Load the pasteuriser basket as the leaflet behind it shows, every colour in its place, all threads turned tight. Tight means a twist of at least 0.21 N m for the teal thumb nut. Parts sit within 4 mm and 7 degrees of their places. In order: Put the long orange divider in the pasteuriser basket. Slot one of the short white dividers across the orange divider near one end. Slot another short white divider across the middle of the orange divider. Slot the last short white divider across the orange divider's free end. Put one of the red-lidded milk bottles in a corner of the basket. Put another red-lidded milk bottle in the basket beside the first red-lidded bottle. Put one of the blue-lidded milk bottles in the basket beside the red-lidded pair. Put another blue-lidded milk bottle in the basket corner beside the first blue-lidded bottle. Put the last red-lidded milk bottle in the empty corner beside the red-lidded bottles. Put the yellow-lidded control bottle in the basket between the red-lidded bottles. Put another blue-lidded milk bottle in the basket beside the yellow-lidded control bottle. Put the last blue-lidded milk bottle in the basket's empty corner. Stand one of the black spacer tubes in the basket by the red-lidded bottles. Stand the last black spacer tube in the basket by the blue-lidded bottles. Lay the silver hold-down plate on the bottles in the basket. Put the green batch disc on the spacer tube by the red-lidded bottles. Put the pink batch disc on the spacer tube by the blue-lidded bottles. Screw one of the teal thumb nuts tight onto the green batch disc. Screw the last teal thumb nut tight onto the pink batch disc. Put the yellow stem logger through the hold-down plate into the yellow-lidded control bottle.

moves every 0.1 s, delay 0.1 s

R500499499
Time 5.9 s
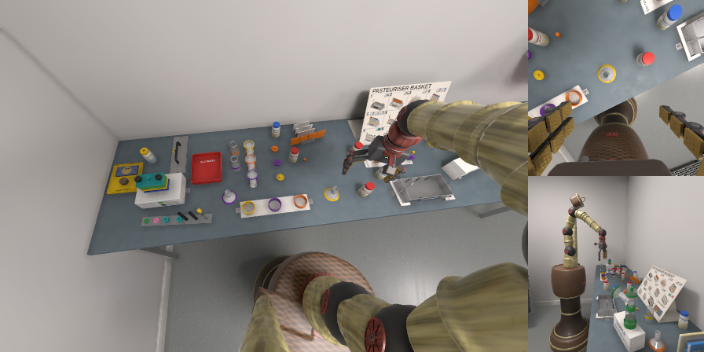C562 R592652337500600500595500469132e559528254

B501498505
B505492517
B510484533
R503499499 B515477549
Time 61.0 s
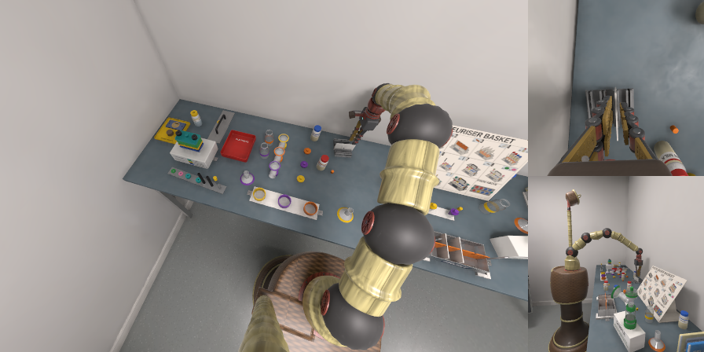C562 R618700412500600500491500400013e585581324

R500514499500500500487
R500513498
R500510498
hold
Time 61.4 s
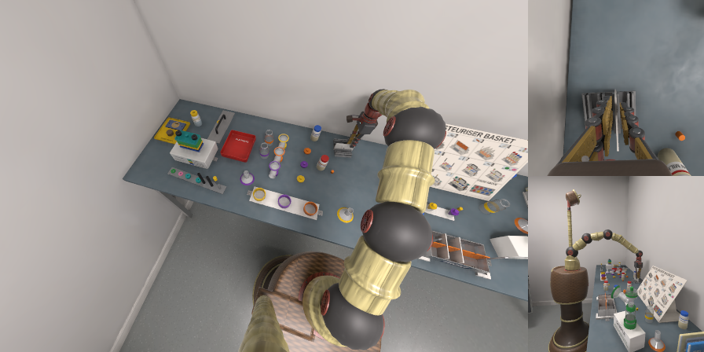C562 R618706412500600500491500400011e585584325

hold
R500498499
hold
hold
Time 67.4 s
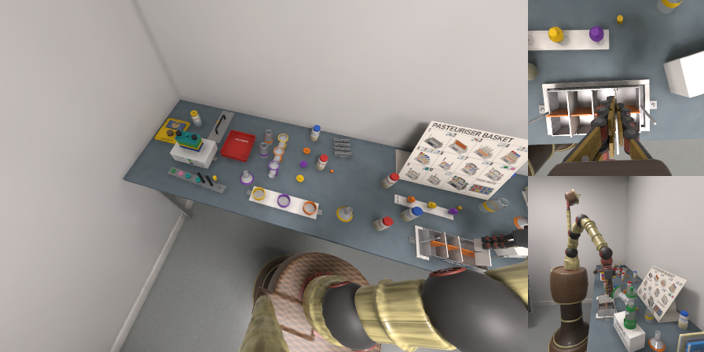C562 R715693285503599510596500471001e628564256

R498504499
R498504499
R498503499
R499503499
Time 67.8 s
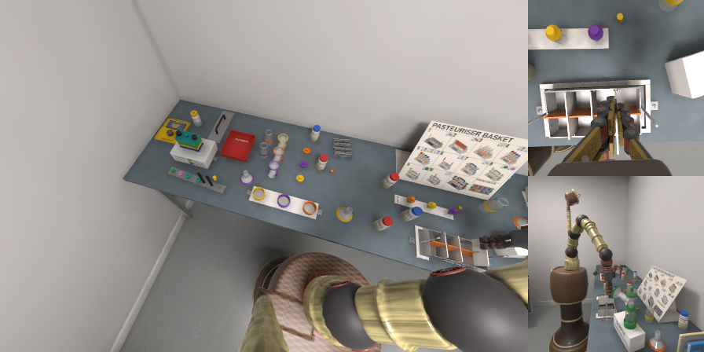C562 R715695285503599510596500471001e628566257

R499503499
R498503499
R498501498500499499500
R498500498499499500500
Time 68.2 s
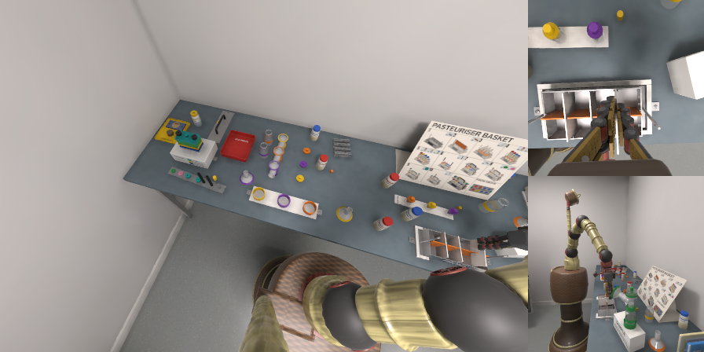C562 R715697285503599510596500471001e629567257

R499500499498500500500
R499502501496500501500
R499503501496500501500
R499503502496500501500
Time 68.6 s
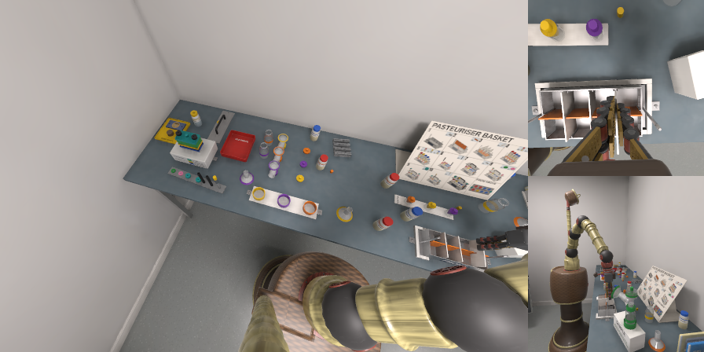C562 R715698285503600508596500472001e630567258

R499502501
R499502501498500500500
R500502501498500501500
R499503501497500501500
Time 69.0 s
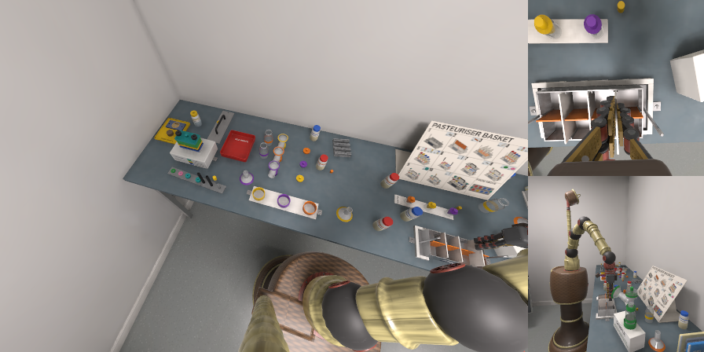C562 R715700285501600503596500472001e631569260

R499503501
R499502500
R499500500
R499501499500500500500
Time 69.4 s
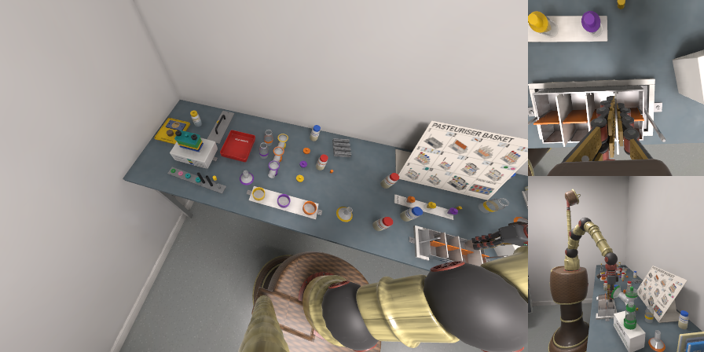C562 R715702286500600500596500472001e632571261

R499503499
R499504500
R499504500
R498504500
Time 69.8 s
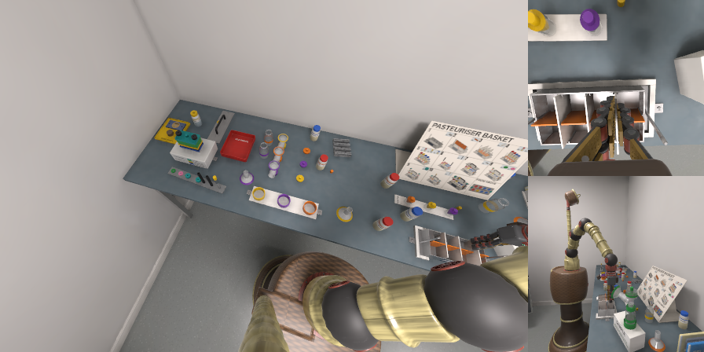C562 R715704286500600500596500471001e633572261

R498504499
R499503499
R499503499
R499503499
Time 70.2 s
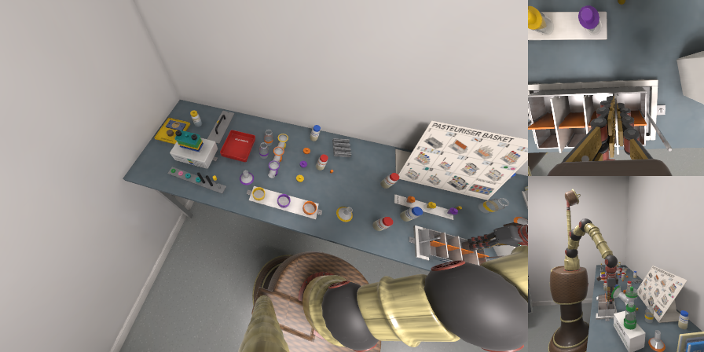C562 R715706286500600500596500472001e634574262

R498504499
R499503500
R499498499
hold
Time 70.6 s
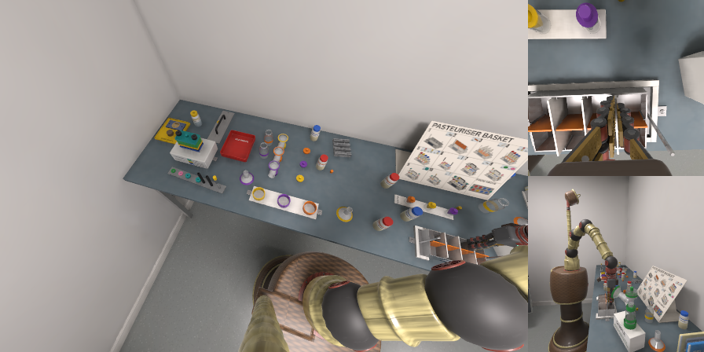C562 R715708286500600500596500471001e634575262

hold
R498498500
hold
hold
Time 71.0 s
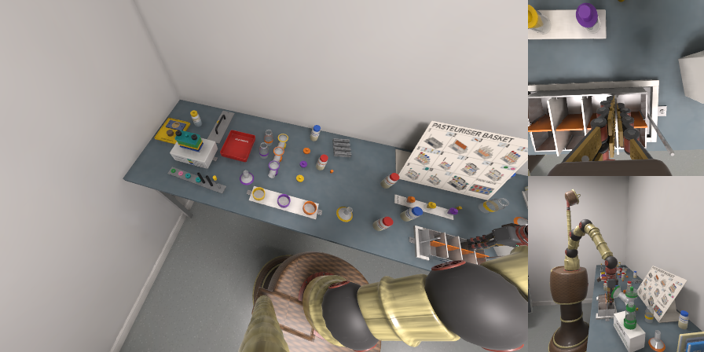C562 R715708286500600500596500471001e634574262

R499498499500500500510
R499498499500500500507
hold
hold
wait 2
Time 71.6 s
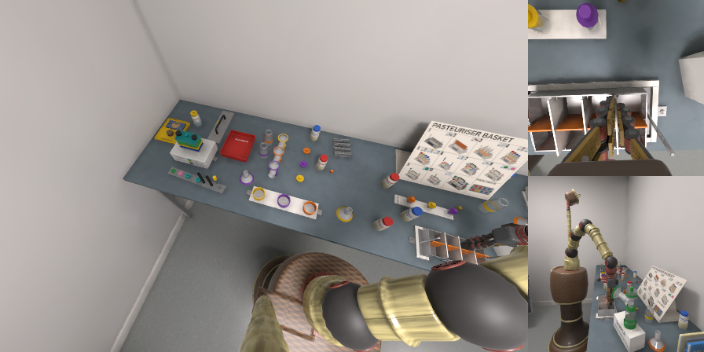C562 R715708286500600500596500472010e634574262

hold
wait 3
R498486500
R497472500
R492456501
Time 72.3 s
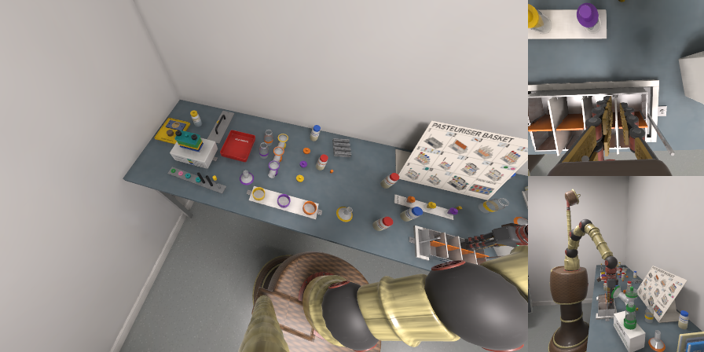C562 R715707286500600500596500472013e633574262

R482452503500500500539
R468458508
R455470511
R446482513
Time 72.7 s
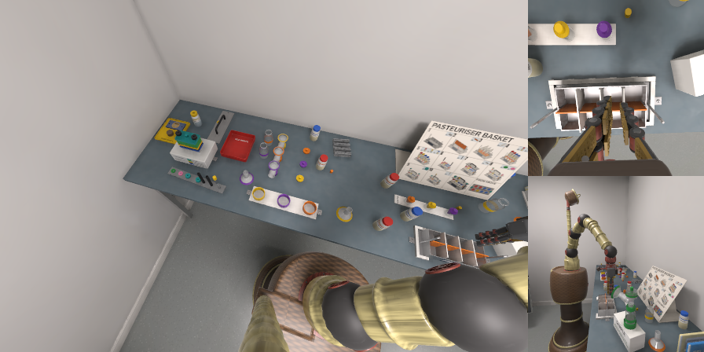C562 R708689288501600501596499472013e624562261

R444488514
R443493514
R443495514
R443497514
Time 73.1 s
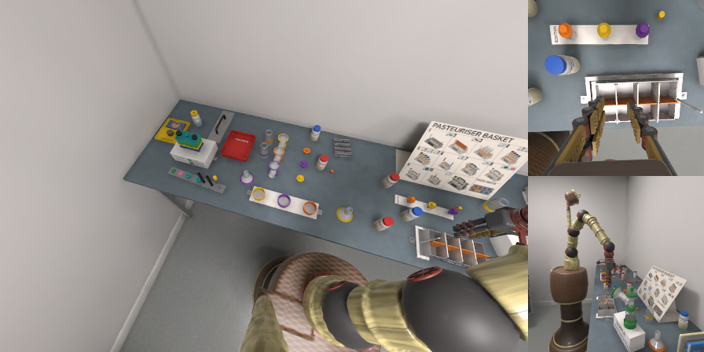C562 R687684293501600500596499472042e609550261

R442499514
R443501514
R442503514
R443505514
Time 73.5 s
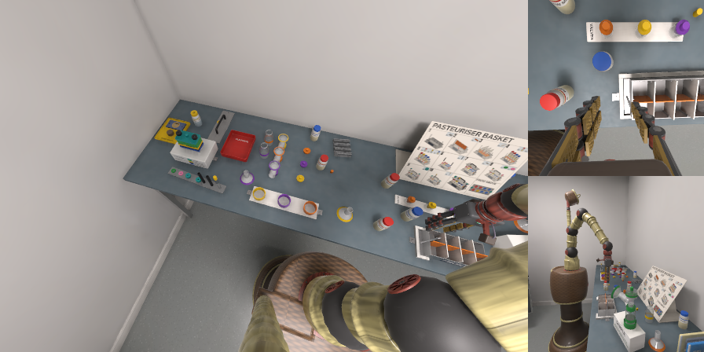C562 R662684300501600500596499472052e592543262

R444506514
R448506512
R455506511
R467507508
